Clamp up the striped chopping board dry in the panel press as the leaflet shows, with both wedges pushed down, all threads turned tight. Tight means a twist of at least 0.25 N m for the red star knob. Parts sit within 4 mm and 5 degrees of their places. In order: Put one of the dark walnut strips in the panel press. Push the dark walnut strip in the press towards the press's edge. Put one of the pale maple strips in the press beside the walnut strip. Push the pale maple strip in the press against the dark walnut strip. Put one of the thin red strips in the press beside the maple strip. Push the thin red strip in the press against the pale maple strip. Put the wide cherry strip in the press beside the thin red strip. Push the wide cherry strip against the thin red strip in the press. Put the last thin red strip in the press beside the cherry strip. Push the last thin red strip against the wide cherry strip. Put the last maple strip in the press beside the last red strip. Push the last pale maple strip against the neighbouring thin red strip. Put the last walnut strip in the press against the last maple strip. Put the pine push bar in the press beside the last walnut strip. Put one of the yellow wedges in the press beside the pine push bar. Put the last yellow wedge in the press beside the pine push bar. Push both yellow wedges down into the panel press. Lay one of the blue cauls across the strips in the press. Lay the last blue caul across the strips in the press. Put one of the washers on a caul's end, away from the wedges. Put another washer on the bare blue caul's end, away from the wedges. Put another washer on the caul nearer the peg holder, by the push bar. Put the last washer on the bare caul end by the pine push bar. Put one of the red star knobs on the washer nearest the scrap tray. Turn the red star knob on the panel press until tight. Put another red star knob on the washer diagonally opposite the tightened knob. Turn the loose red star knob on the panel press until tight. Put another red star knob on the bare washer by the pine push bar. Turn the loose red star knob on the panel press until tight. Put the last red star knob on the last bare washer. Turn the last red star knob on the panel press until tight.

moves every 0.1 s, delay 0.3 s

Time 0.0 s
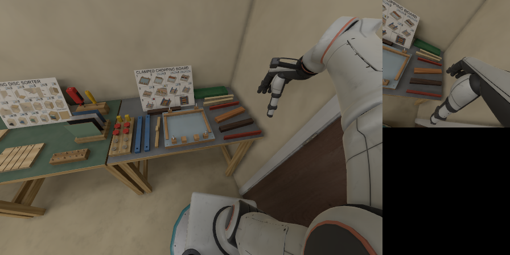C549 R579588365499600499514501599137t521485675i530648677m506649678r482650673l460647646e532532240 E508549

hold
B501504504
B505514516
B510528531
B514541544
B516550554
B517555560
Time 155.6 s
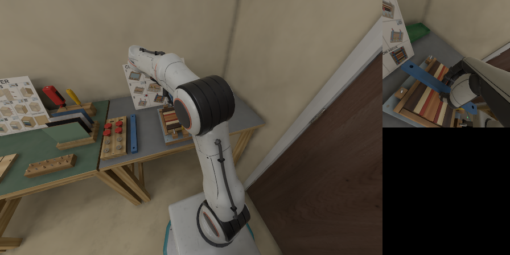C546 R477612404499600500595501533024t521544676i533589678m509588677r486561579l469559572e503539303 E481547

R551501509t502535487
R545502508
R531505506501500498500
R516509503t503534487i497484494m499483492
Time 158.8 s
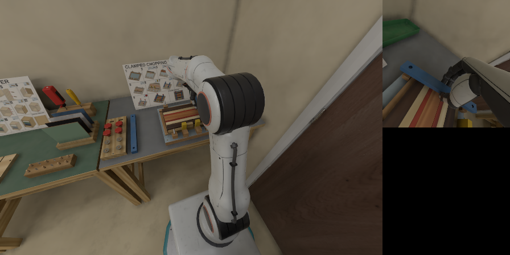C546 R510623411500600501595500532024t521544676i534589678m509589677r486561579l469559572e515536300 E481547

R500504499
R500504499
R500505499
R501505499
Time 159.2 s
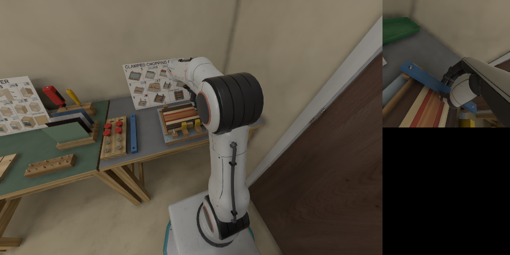C546 R511625411500600501595500532024t521544676i534588678m509589677r486561579l469559572e514536300 E481547

R501504499
R500499499
hold
hold
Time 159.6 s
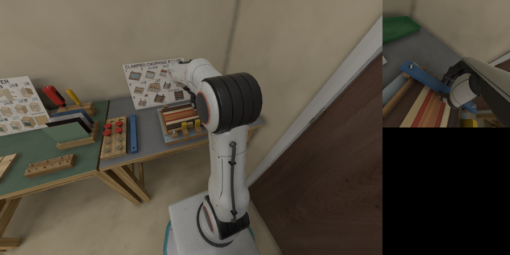C546 R510627411500600501595500532024t521544676i534588678m509589677r486561579l469559572e514537301 E481547

R501499499
Rt504535487
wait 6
R501499499
R502500499
R502502499499500500500
R501502500498500500500
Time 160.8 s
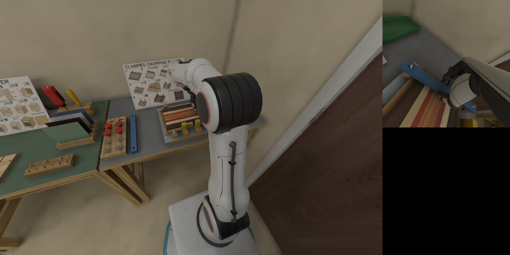C546 R510627411500600501595500532024t521544676i534588678m509589677r486561579l469559572e514537301 E481547

hold
hold
Rt504533488i497484495m499483492l500501500
R500501500t502516496i499492498m499492497
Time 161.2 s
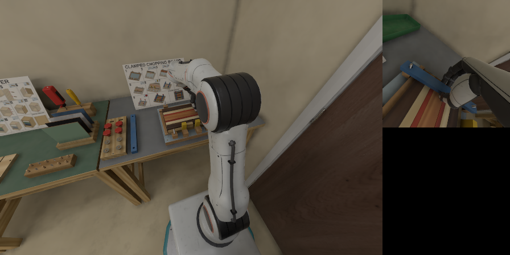C546 R511628411500600499595500532024t521544676i534588678m509589677r486561579l469559572e514537302 E481547

Rt500499500i501500500m500500501l500499500
Ri500501500m500501500l500499500
Rt500499500i500502500m500502500
Rt500499500i500502500m500502500
Rt500497500i500503500m500503500
R501499499t500495500i500506500m500505500r500499502l501500504
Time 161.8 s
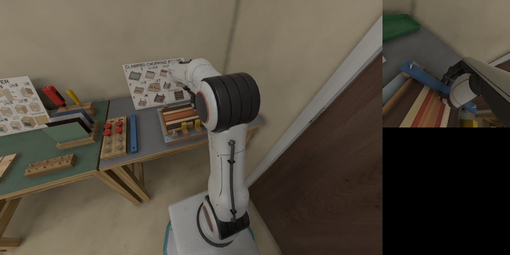C546 R511628411500600499595500532028t521541676i534590678m509590678r486561579l468559572e514537302 E481547

Ri499504500r500497509l501498505
Rt500498500r500498507l502497509
Rr500496507l501499505
Rr500497505l500500504
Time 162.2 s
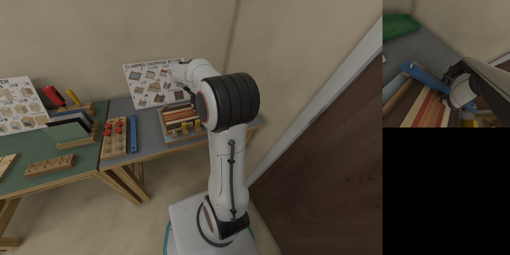C546 R511628411500600499595500532034t521538676i534594678m509593678r486561579l468559573e514537302 E481547

Rr500498504l500500502
Rr500500503l500500502
Rr500501502l501500502
Rr500501502l501500502
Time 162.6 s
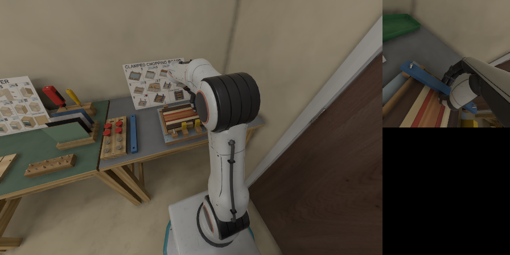C546 R511628411500600499595500532039t521536676i533596678m509596678r486556589l469557580e514537302 E481547

Rr500501502
Rl500499501
R500492499l500499501
R500481499
R489478495
R471484489500501499500
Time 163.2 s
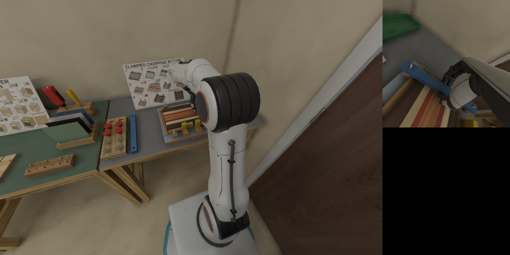C546 R511628411500600499595500532039t521536676i533596678m509596678r486557593l470556584e514537302 E481547

R457493485500500498500
R450500484501500498500
R449505483501500498500
R448506483500500498500
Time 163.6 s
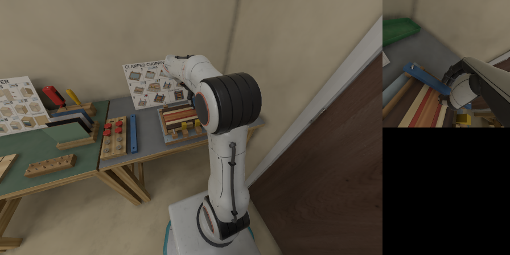C546 R507622410500600499595500532039t521536676i533596678m509596678r486557594l470555585e513537300 E481547

R449506483
R448506482500499499500
R448506482500499499500
R449506483500500499500
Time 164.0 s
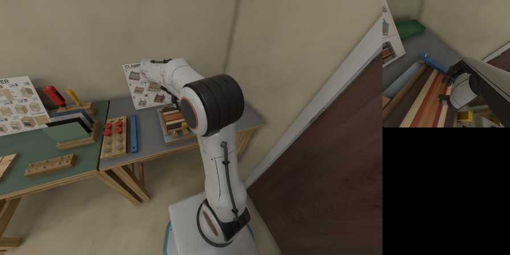C546 R486622403504600501595496532039t521536676i533596678m509596678r486557594l470555585e506538301 E481547

R449506483500500499500
R449506483500500499500
R450505483501499499500
R449505483
